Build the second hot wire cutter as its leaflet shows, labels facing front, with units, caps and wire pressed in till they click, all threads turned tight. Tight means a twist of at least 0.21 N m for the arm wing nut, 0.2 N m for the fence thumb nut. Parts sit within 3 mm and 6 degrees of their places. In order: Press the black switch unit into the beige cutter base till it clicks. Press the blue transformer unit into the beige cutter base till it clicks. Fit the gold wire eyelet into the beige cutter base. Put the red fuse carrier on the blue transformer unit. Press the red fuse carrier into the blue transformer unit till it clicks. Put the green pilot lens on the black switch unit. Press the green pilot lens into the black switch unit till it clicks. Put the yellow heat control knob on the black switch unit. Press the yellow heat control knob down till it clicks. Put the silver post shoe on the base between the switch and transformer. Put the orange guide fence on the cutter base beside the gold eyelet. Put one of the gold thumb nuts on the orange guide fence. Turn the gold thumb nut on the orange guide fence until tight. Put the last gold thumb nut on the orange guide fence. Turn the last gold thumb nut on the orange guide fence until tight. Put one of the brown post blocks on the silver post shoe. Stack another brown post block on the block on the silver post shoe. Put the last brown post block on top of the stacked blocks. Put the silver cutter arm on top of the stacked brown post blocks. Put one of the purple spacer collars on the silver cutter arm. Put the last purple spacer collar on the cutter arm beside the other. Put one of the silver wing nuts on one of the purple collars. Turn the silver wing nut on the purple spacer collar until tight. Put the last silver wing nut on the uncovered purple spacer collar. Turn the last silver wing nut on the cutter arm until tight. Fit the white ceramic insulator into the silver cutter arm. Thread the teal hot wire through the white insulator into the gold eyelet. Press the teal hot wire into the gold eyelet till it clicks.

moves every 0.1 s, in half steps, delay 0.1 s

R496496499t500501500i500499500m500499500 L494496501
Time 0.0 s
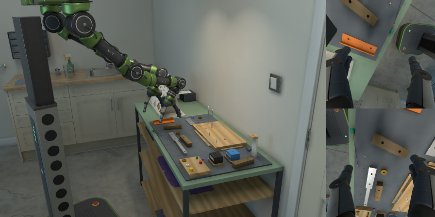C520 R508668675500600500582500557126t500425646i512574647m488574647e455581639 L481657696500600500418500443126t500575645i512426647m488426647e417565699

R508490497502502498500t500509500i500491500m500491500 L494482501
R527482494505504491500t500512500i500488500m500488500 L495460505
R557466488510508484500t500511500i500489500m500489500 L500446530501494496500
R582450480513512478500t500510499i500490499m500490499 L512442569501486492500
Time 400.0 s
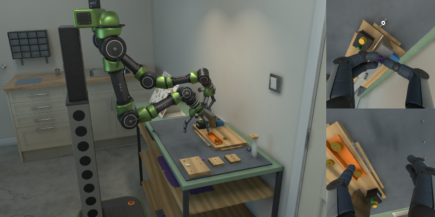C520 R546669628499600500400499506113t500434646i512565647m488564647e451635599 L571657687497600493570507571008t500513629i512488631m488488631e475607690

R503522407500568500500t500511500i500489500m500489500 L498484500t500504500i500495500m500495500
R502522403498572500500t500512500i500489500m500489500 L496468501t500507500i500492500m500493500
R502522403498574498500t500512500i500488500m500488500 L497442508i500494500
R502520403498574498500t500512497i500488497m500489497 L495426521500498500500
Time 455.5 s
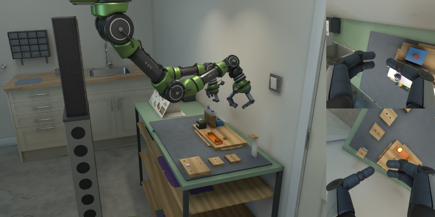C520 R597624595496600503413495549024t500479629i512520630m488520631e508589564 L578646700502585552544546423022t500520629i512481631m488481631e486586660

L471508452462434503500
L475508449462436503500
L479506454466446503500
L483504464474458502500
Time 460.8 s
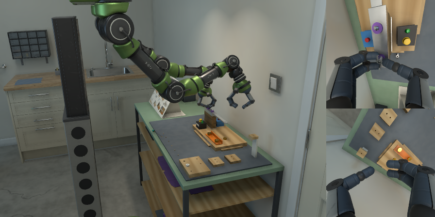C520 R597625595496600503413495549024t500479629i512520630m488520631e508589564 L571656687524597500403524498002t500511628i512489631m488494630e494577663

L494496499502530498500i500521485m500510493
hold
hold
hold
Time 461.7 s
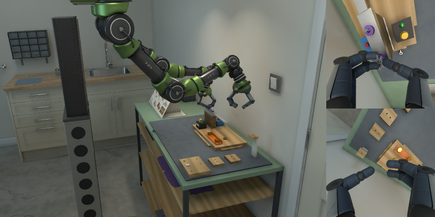C520 R597625595496600503413495549024t500479629i512520630m488520631e508589564 L571656687523597495405524519004t500511628i512487632m488493630e493578662

L495498497t500505500i500497499m500496499
Lt500509500i500492498m500486499
L498498498500500500500t500507501i500492498m500484500
L498498498i500494498m500488500
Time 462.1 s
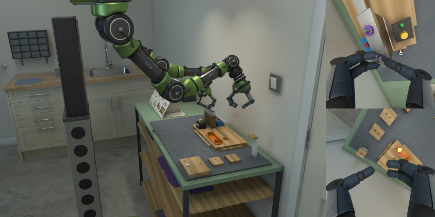C520 R597624595496600503413495549024t500479629i512520630m488520631e508589564 L571656687524597495405524519014t500517628i512483632m488488630e493578662

Lt500502501i500499500m500496501
L496498499500496500500m500501500
L496496499500474500500
L496496499500448500500
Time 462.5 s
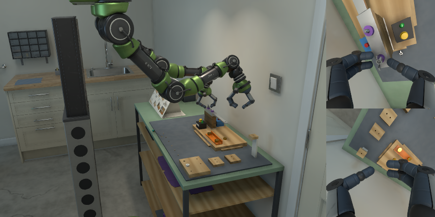C520 R597624595496600503413495549024t500479629i512520630m488520631e508589564 L571656686524597495405524519026t500521629i512478631m488477630e493578662

L498496498500430500500m500501500
L497496496500428500500
L495486497500448500500
L495476497
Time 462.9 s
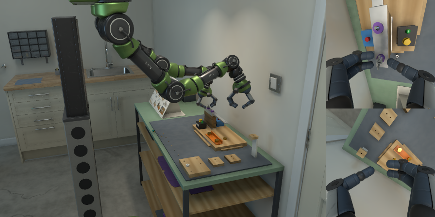C520 R597624595496600503413495549024t500479629i512520630m488520631e508589564 L571656687524597504404524485025t500522629i512479631m488479630e494577663

L496468499
L496468499500498498500
L496478499
L496488499
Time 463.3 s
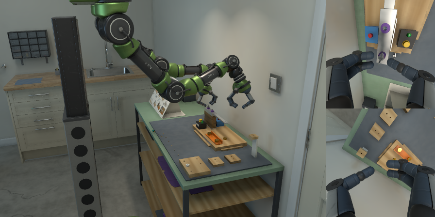C520 R597624595496600503413495549024t500479629i512520630m488520631e508589564 L571651687523597507407524474025t500522629i512479631m488479630e492579663

hold
hold
hold
L501490506504492497500
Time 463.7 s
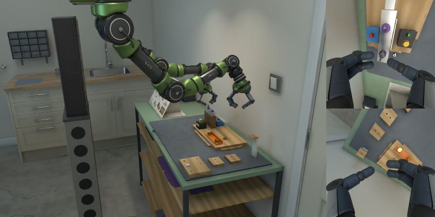C520 R597624595496600503413495549024t500479629i512520630m488520631e508589564 L571650687524597507407525473025t500522629i512479631m488479630e492579663

L502482514507482495500t500497499i500503499m500502499
L508474529517464492500t500499500i500502500m500502500
L512472541522448487500t500496498i500503498m500503499
L513472547526436484500t500500501i500501500m500501501
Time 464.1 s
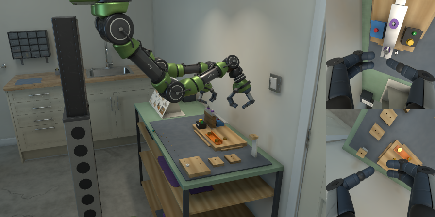C520 R597624595496600503413495549024t500479629i512520630m488520631e508589564 L572647690525595516412530463022t500520629i512481630m488480630e491580663

L509470547526432482500
L504468544523430480500
L500466540521430481500
L495466537519428479500
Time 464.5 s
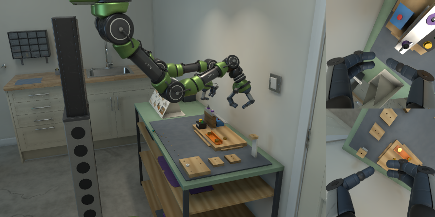C520 R597625595496600503413495549024t500479629i512520630m488520631e508589564 L574642699523589540437545437022t500520630i512481630m488481631e489582663

L492466531515428480500
L488468526513428480500
L485468520509428480500
L484470514507428479500
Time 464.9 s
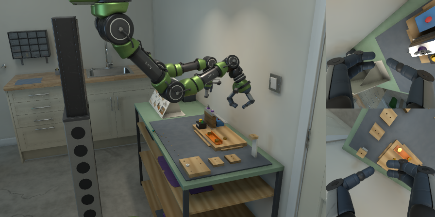C520 R597624595496600503413495549024t500479629i512520630m488520631e508589564 L573637705512582556474557422022t500520630i512481630m488481631e488583662

L483470508505428477500
L480472503503428477500
L480474499499428478500
L481476493495428477500
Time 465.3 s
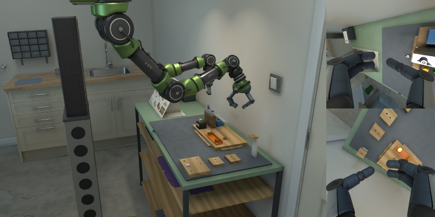C520 R597624595496600503413495549024t500479629i512520630m488520631e508589564 L570632707497580560517560422022t500520630i512481630m488481631e486585662

L484476486493428477500
L485478482490428475500
L489480477488428475500
L492480473484430476500
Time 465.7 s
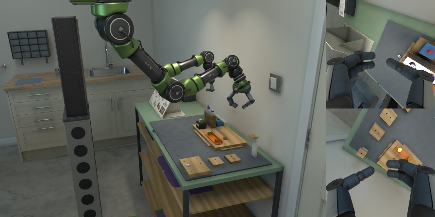C520 R597624595496600503413495549024t500479629i512520630m488520631e508589564 L567628705484584552557551435022t500520630i512481630m488481631e485586662

L493480467482430474500
L499480464480432475500
L503480461476432473500
L508476458474434473500
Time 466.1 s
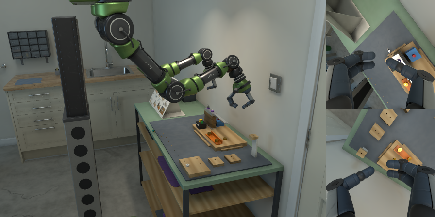C520 R597624595496600503413495549024t500479629i512520630m488520631e508589564 L567625699479592534586534461022t500520630i512481630m488481631e483588661

L512476456472436472500
L516478453470438472500
L518490455470440474500
L513530466475456479500
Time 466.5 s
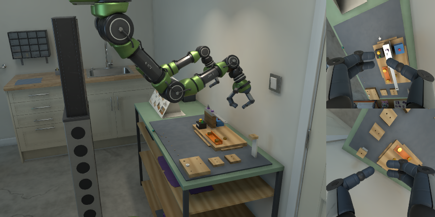C520 R597624595496600503413495549024t500479629i512520630m488520631e508589564 L570622691486599510599514494022t500520630i512481630m488481631e481590661

L509578479484474488500
L501614490493488495500
L499624496
L497608496
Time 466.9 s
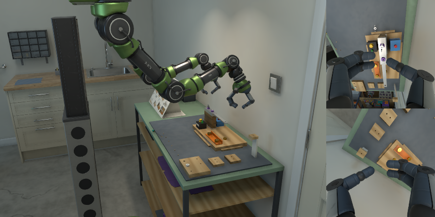C520 R597624595496600503413495549024t500479629i512520630m488520631e508589564 L572635687492600499599508509022t500520630i512481630m488481631e477592660

L498582498
L496548499
L496522499
hold
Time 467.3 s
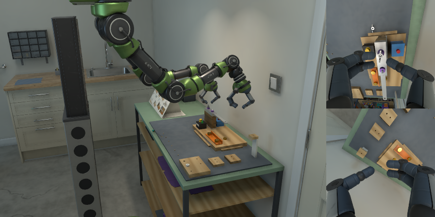C520 R597624595496600503413495549024t500479629i512520630m488520631e508589564 L572649687492600499599508509022t500520630i512481630m488481631e476594659

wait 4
L500498498
hold
hold
hold
L498510498
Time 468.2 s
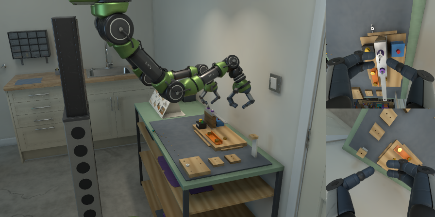C520 R597624595496600503413495549024t500479629i512520630m488520631e508589564 L572649687493600499599507509022t500520630i512481630m488481631e475594659

L498522498
L496532499
L496532499500498498500t500496500i500504500m500504500
L496522499t500495500i500505500m500505500
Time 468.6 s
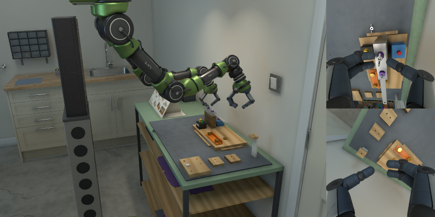C520 R597624595496600503413495549024t500479629i512520630m488520631e508589564 L572653687493600499599507509022t500520630i512481630m488481631e475594659

Lt500495500m500505500
L498502498t500495500i500505500m500505500
Lt500495500i500505500m500505500
Lt500495500i500505500m500505500
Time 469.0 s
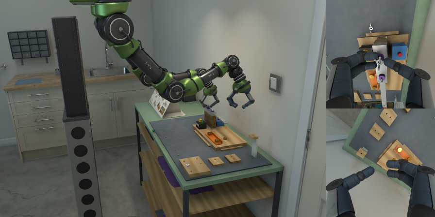C520 R597624595496600503413495549024t500479629i512520630m488520631e508589564 L572656687493600499599507510010t500514630i512487630m488487631e475594659

Lt500495500i500505500m500505500
Lt500500499i500502500m500501499
Lt500493495i500505497m500506496
Lt500486489i500510493m500512492
L498498498500502500500t500481485i500514491m500516490
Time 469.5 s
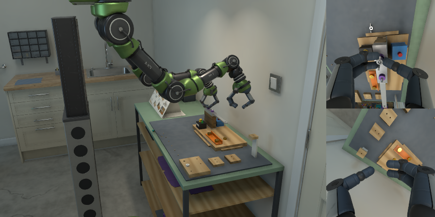C520 R597624595496600503413495549024t500479629i512520630m488520631e508589564 L572656687493600499599507510004t500511629i512490630m488489631e475594659

L498496498500512500500
L498496498500526500500t500483487m500514491
L498496498500544500500t500483488
L498496498500558500500m500513492
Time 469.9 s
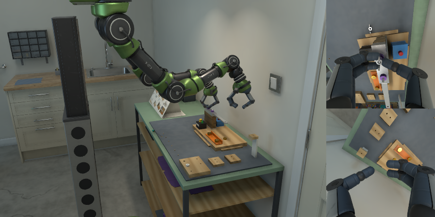C520 R597625595496600503413495549024t500479629i512520630m488520631e508589564 L572656686493600500600507501002t500510628i512490630m488492630e475594659

L498496498500566498500i500515491
L498496498500570498500
L498496498500572498500i500517490m500509494
L498496498500572500500
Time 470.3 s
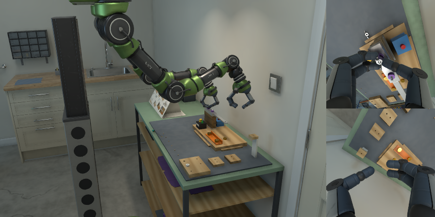C520 R597624594496600503413495549024t500479629i512520630m488520631e508589564 L572656686494600503593507463002t500510628i512487630m488495629e477593661

L498496498498572500500
L498496500498572500500i500519489
L498496500498572500500
L498496500500572500500
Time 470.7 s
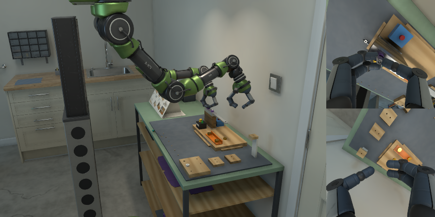C520 R597624595496600503413495549024t500479629i512520630m488520631e508589564 L571656686495600505570507429001t500509628i512487630m488495629e480589664

L498496500500574500500
L498496498500572500500
L498496498498562500500t500484489i500520488m500507495
L498496498498548500500
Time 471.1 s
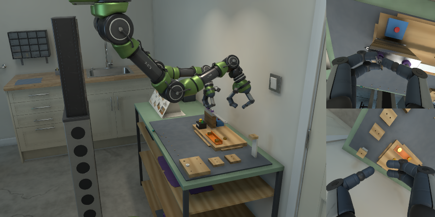C520 R597624594496600503413495549024t500479629i512520630m488520631e508589564 L571656686498600507534507406002t500510628i512486631m488495629e486583667

L498496500498530502500
hold
hold
L498496498500502500500
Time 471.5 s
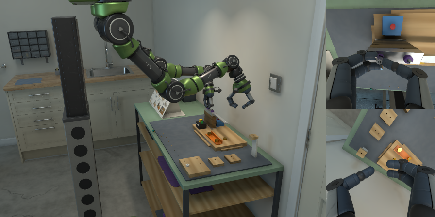C520 R597624595496600503413495549024t500479629i512520630m488520631e508589564 L571656686499600507519507402001t500510628i512486630m488496629e490579669

Li500521487m500506496
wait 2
Lt500488492i500517490m500504497
Lt500496497i500507497m500502499
Lt500501500i500500501m500499500
Lt500502500i500498500m500498500
L500496498t500503500i500497500m500496500
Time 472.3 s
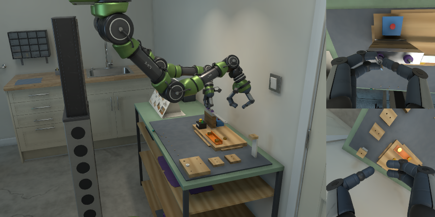C520 R597624595496600503413495549024t500479629i512520630m488520631e508589564 L571656686499600506518506402004t500511628i512485631m488495629e490579669

Lt500504500i500497499m500495500
Lt500510500i500491499m500484500
Lt500509501i500493500m500482501
Lt500506501i500497500
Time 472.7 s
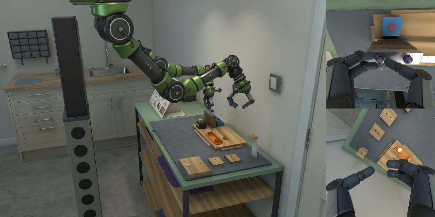C520 R597624595496600503413495549024t500479629i512520630m488520631e508589564 L572656686499600506518506402018t500518628i512479631m488486629e490579669

Li500501500m500495501
L494498499500498500500m500501501
L496498499500488500500
L496498499500476500500
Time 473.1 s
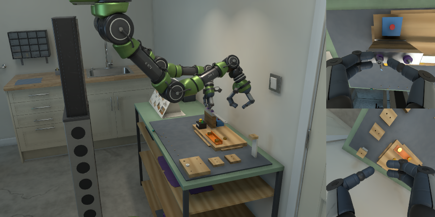C520 R597624595496600503413495549024t500479629i512520630m488520631e508589564 L572656686499600506519506402027t500522629i512478631m488477630e490579669

L498496498502458500500
L498496498502442500500m500501500
L498498498500434500500
L498498498500432498500
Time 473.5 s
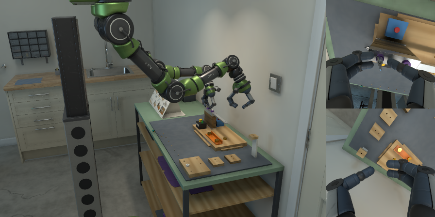C520 R597624595496600503413495549024t500479629i512520630m488520631e508589564 L572656686497600507544507410026t500522629i512479631m488479631e486583667

L498498498500442498500
L498496498500454498500
L498488498500474500500
L498476498
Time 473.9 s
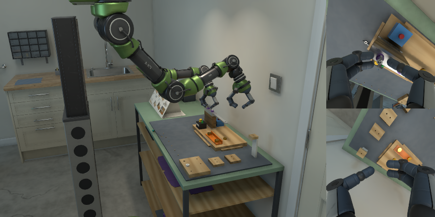C520 R597624595496600503413495549024t500479629i512520630m488520631e508589564 L572656686495600504571506430026t500522629i512479631m488479631e481588665

L498470498
L498468498
L496478499
hold
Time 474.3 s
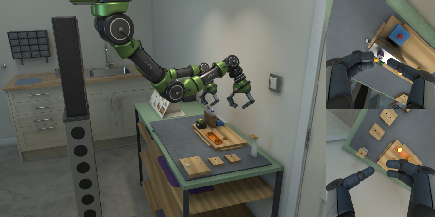C520 R597624595496600503413495549024t500479629i512520630m488520631e508589564 L572651686495600505572507431026t500522629i512479631m488479631e480589664

hold
hold
R494510515500492500500t500496500i500504500m500504500 L498488500
R489522534500480498500 L498480498
R480538559500466498500i500504500 L498480498
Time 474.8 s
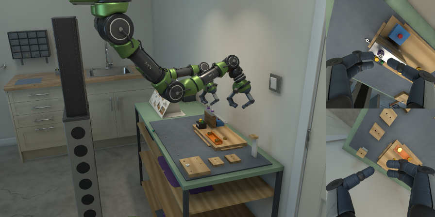C520 R597625595496600503412495548025t500478629i512520630m488520631e508589564 L571650686495600505572507431026t500522629i512479631m488479631e480589664

R475550576499456496500 L498488498
R472558589499452496500
R473560591499450496500
R473560593501448496500
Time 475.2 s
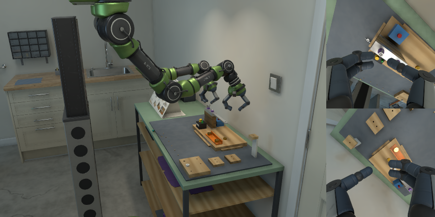C520 R594633607497600501404497527032t500475629i512524631m488523631e505590567 L571648686495600505572507431026t500522629i512479631m488479631e480589664

R471562593501448496500
R471562593501448496500
R472560589501450496500
R477548576501456496500
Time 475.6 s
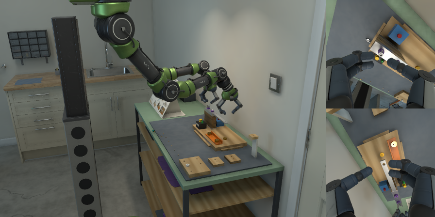C520 R589644624498600500400498496032t500475629i512524631m488524631e502590572 L571648686495600505572507431026t500522629i512479631m488479631e480589664

R480536557502466498500
R488522532502480498500
hold
hold
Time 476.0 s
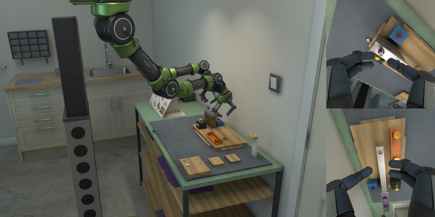C520 R586652635500600500404500474032t500475629i512524631m488524631e502588576 L571648686495600505572507431026t500522629i512479631m488479631e480589664

hold
R498496498500500500500
hold
R498506498
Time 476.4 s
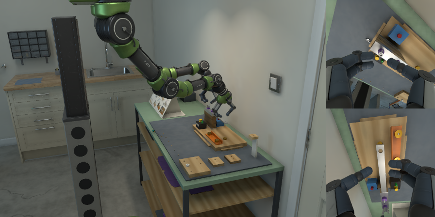C520 R586652636500600500404500473032t500475629i512524631m488524631e502588576 L571648686495600505572507431026t500522629i512479631m488479631e480589664

R495524497
R493540497
R493548495
R495540497
